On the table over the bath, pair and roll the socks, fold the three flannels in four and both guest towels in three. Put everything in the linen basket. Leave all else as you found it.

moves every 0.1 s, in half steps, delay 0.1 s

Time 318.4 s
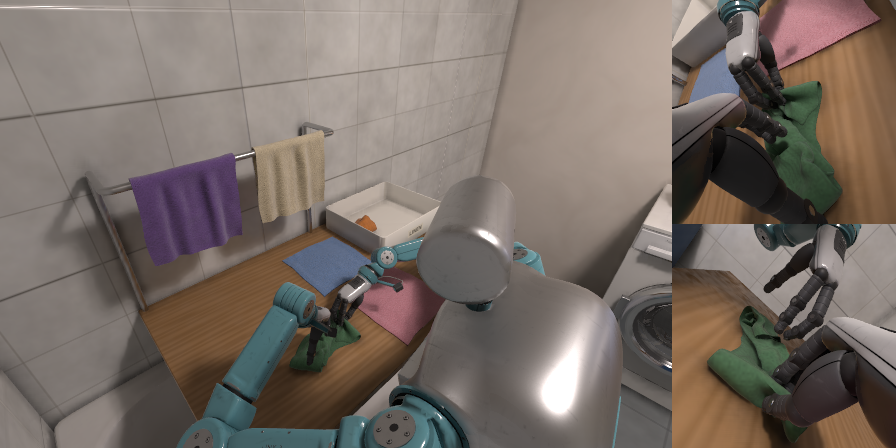C531 R501680419467590474429457444005t514532625i521552626m504553626e602639464 L487671390495599487469486406093t515508624i521402627m504399625e451643313

L500524500
L499520499
L499516499
L499512499
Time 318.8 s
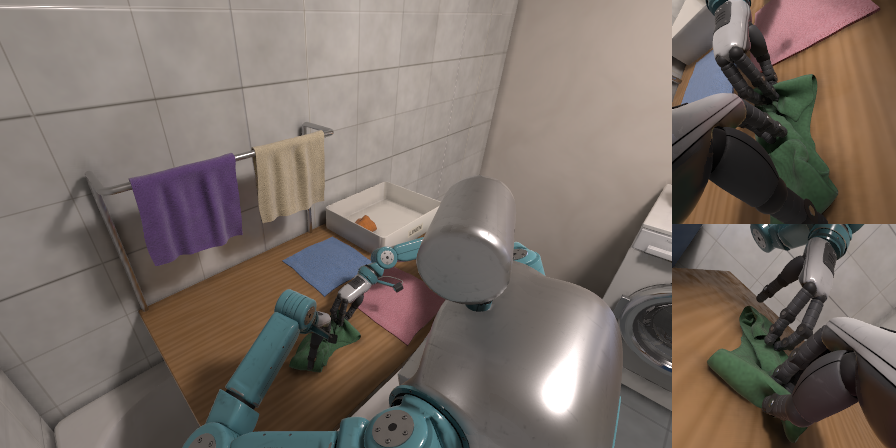C531 R501680419467590474429457444005t514532625i521552626m504553626e602639464 L487676390495599487469486406093t515508624i521402627m504399625e451645312

hold
hold
hold
L498500491
L494500484
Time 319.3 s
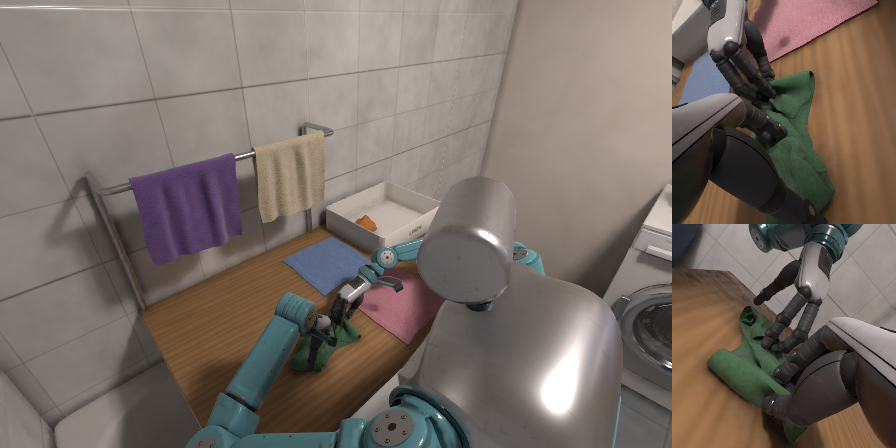C531 R501680419467590474429457444005t514532625i521552626m504553626e602639464 L486677390495599487469486406093t515508624i521402627m504399625e451645311

L493500477
L492498473
L490498468
L489496467
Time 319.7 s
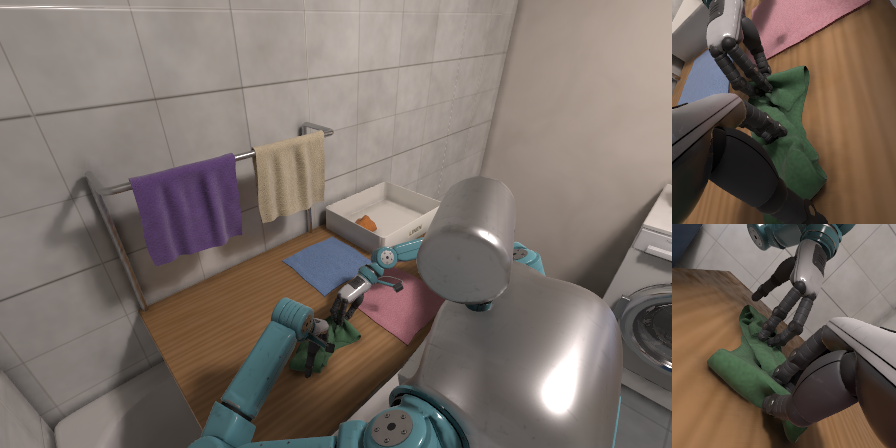C531 R501680419467590473429457444005t514532625i521552626m504553626e602639464 L485677385495599487469486406093t515508624i521402627m504399625e451644304

L489492467499500499500
L489488467
L489488467
L489490470
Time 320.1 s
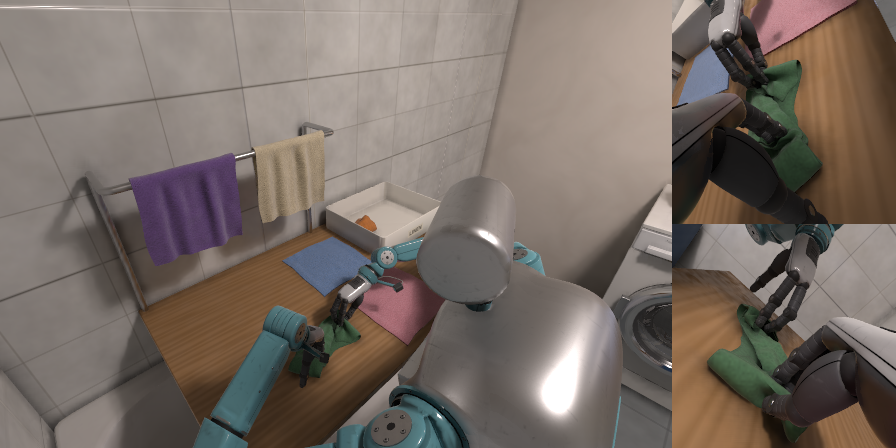C531 R501680419467590473429457444005t514532625i521552626m504553626e602639464 L482675378496599487469486406093t515508624i521402627m504399625e450642297

L490492471
L491494475
L494496481
L496498487
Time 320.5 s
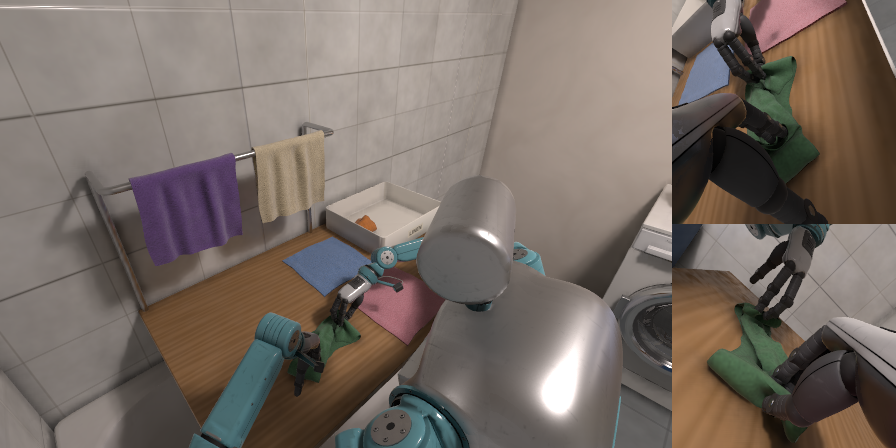C531 R501680419467590473429457444005t514532625i521552626m504553626e602639464 L480673372495599487469486406093t515508624i521402627m504399625e450641291

L497498494
hold
L499500499
hold
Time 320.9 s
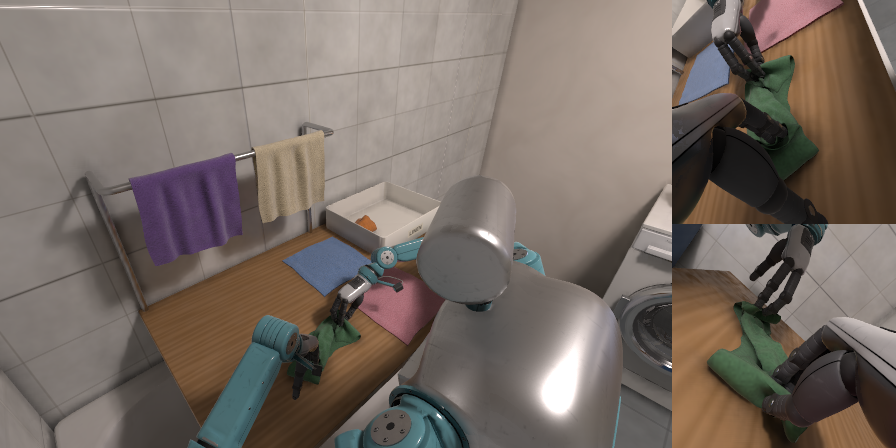C531 R501680419467590474429457444005t514532625i521552626m504553626e602639464 L480673370496599487469486406093t515508624i521402627m504399625e450640290

hold
L498502491
L495502483
L492502473
L488504468
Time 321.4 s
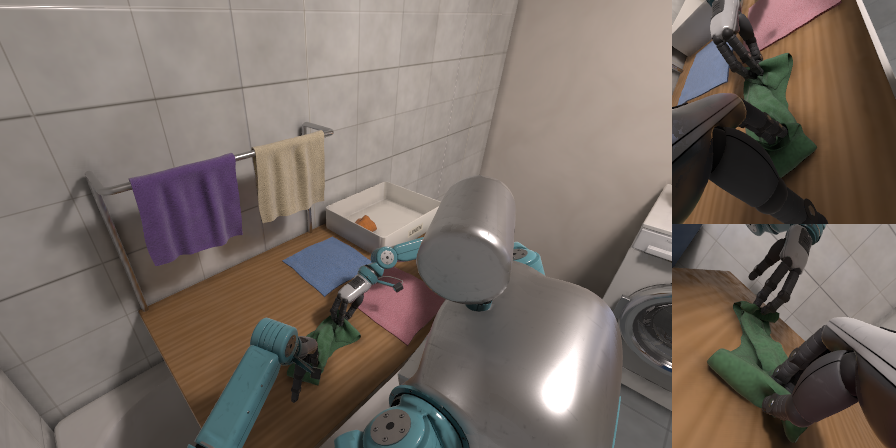C531 R501680419467590474429457444005t514532625i521552626m504553626e602639464 L479673368496599486469486406093t515508624i521402627m504399625e450639285

L488508465
L488510463
L488510463
L487514461
